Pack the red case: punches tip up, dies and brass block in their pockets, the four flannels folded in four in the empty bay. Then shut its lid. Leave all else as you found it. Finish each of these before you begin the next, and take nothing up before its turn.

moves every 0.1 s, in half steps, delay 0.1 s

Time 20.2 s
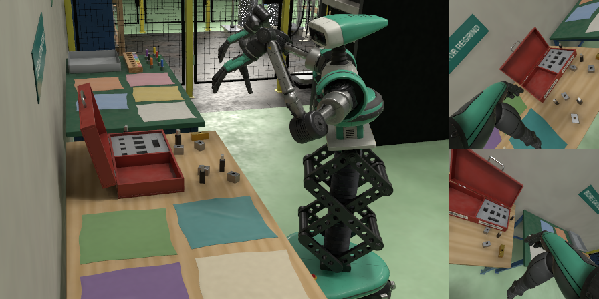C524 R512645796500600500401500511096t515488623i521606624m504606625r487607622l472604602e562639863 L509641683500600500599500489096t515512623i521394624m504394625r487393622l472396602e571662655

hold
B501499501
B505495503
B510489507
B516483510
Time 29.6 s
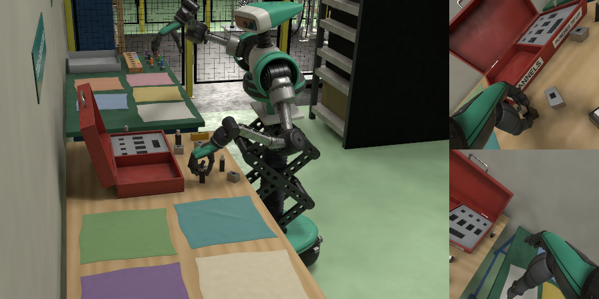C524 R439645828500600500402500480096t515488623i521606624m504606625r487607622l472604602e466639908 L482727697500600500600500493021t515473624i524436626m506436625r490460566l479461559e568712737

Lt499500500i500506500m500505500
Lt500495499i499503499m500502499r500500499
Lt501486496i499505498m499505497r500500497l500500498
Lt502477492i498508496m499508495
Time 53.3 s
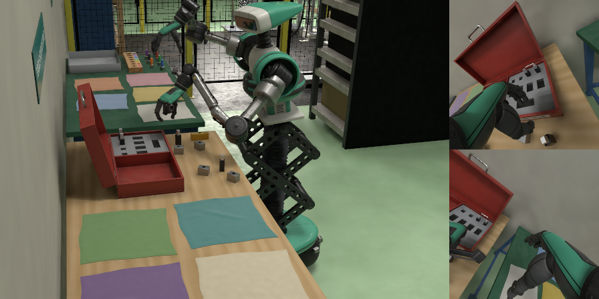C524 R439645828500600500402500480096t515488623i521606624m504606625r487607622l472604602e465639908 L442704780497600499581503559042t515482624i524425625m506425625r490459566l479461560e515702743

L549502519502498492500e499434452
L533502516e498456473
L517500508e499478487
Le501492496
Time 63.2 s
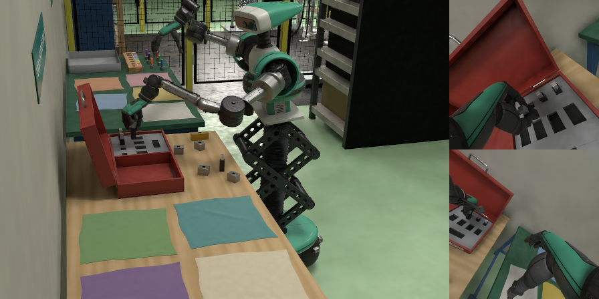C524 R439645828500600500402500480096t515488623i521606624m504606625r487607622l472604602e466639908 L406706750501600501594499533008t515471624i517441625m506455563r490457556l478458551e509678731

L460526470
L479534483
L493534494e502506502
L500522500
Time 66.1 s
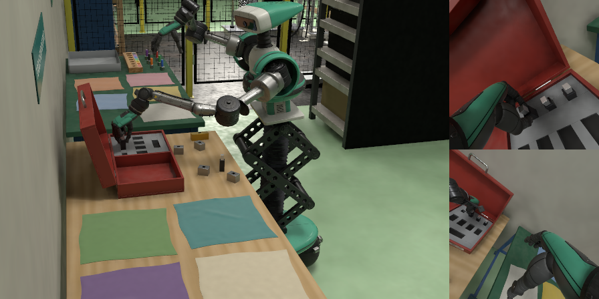C524 R438645828500600500402500480096t515488623i521606624m504606625r487607622l472604602e466639908 L399716744500600500595500532008t516471624i516441625m506455563r490457556l478458551e505679736

hold
Lt501488496
hold
hold
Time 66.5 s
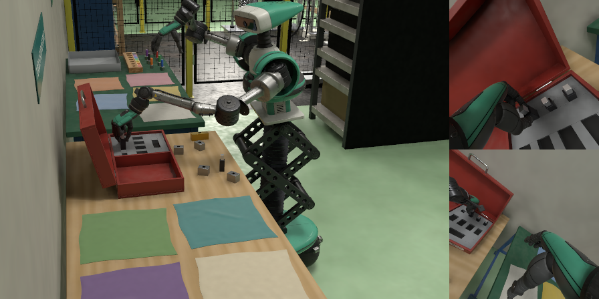C524 R439645828500600500402500480096t515488623i521606624m504606625r487607622l472604602e466639908 L399716744500600500595500532008t516471624i516441625m506455563r490457556l478458551e505679736

L502496500
L504498501
L504502501
L502506500
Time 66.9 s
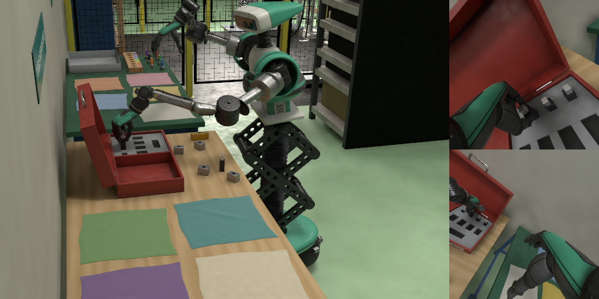C524 R439645828500600500402500480096t515488623i521606624m504606625r487607622l472604602e466639908 L399716744500600500595500532008t516471624i516441625m506455563r490457556l478458551e505679736

L502508500
L502508500
L502508500
L500506500
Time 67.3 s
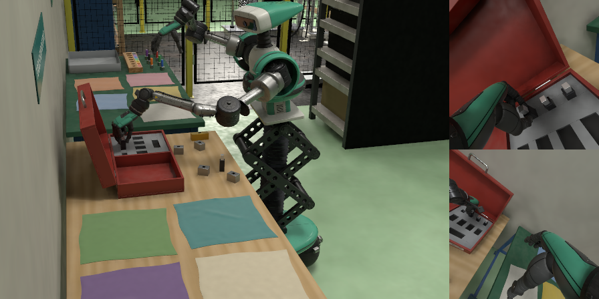C524 R438645828500600500402500480096t515488623i521606624m504606625r487607622l472604602e466639908 L399717744500600500595500532008t515471624i516441625m506455563r490457556l478458551e506680736

L500508500
L502508502
L502508502
L502506500
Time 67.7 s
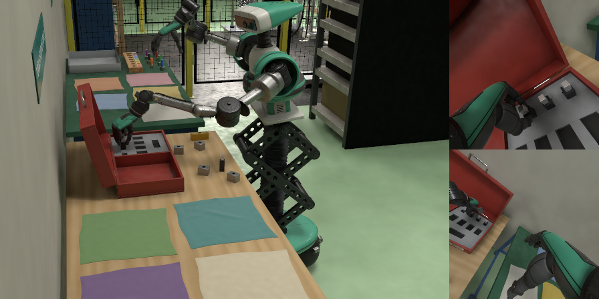C524 R439645828500600500402500480096t515488623i521606624m504606625r487607622l472604602e466639908 L399719744500600500595500532008t515471624i516441625m506455563r490457556l478458551e506680736

L502508500
L502508500
L502508500
L502506500
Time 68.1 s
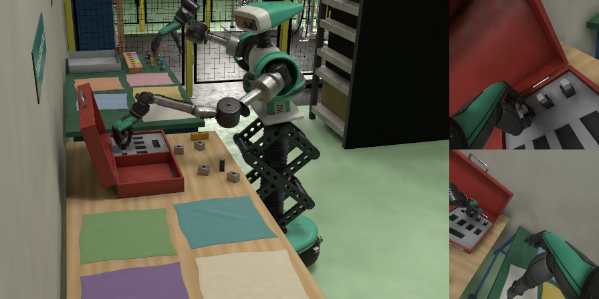C524 R439645828500600500402500480096t515488623i521606624m504606625r487607622l472604602e466639908 L399721744500600500595500532008t515471624i516441625m506455563r490457556l478458551e506681736

L500498500
hold
hold
hold
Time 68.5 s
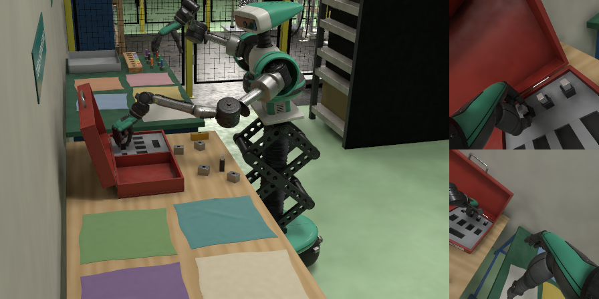C524 R439645828500600500402500480096t515488623i521606624m504606625r487607622l472604602e466639908 L399721744500600500595500532008t515471623i516441625m506455563r490457556l478458551e506681736

L502498500
hold
Lt501493499i501507498
Lt500499500i500501500
Lt500501500i500499500
Lt500501500i500499500
Lt500502500i500498500
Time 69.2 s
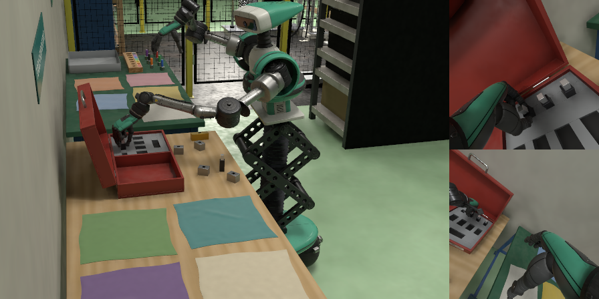C524 R439645828500600500402500480096t515488623i521606624m504606625r487607622l472604602e466639908 L399721744500600500595500532010t514472624i516439626m506455563r490457556l478458551e506681736

Lt500503500i499498500
Lt500507500i499490500m500501503r500501502l500501502
Lt501510500i500487500m500502504r500501504l500501503
Lt501507501m500501507r500503505l501502506
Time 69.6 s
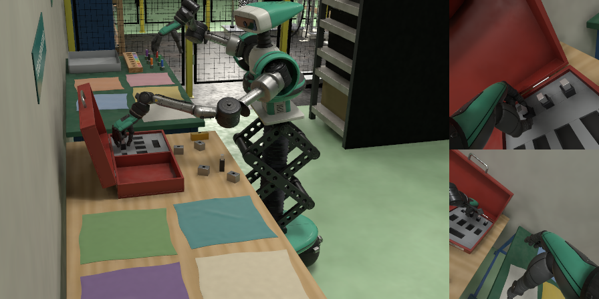C524 R439645828500600500402500480096t515488623i521606624m504606625r487607622l472604602e466639908 L399721744500600500595500532018t514477624i515433626m506456564r490458557l478459552e506681736

Lm500501506r500501506l500501504
Lm500500506r500500504l500500503
Lm500500504r500499503l500500502
Lr500500502
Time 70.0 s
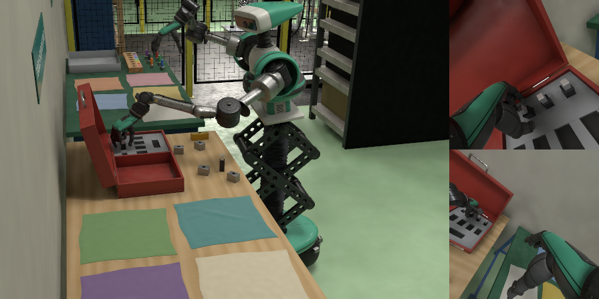C524 R439645828500600500402500480096t515488623i521606624m504606625r487607622l472604602e466639908 L399721744500600500595500532027t515482625i515425626m506457572r490459563l478460557e506681736

Lm500499502r500500502
Lm500499502l501500501
Lr500500501
hold
Ll500501501
L500484502
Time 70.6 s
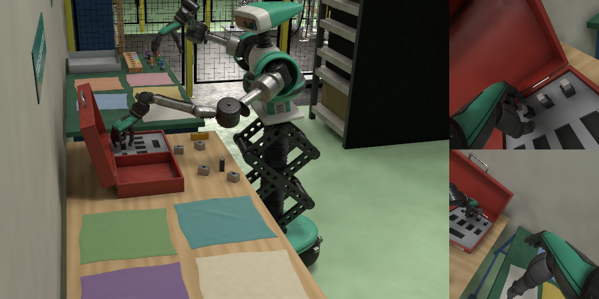C524 R439645828500600500402500480096t515488623i521606624m504606625r487607622l472604602e466639908 L399721744500600500595500532027t515482625i515425626m506456575r490459566l479460559e506681736

L502462500500502500500m500500499
L513436499
L528424492500502500500
L556440486500506500500
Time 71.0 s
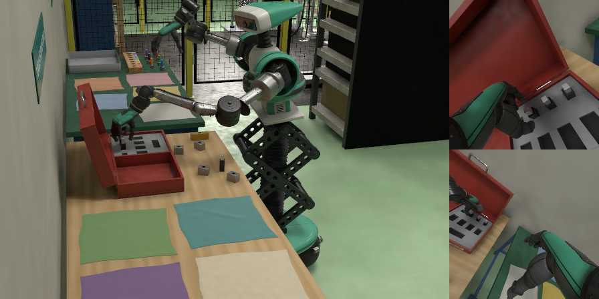C524 R438645828500600500402500480096t515488623i521606624m504606625r487607622l472604602e466639908 L400712744500600500595500531027t515482625i515425626m506456574r490460566l479461559e506679735

L584472482500510498500
L602496476500510498500
L606502475500510498500e596494438
L606502477500510498500e599482443
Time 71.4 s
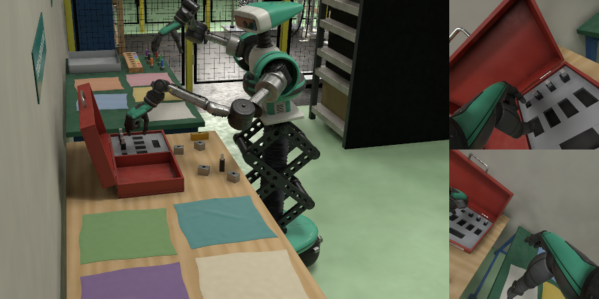C524 R439645828500600500402500480096t515488623i521606624m504606625r487607622l472604602e466639908 L417707740499600500597501526027t515482625i515425626m506456574r490460566l479461559e518678725

L603502478500510498500
L603502478500510498500
L604502477502510498500
L604502477502510498500
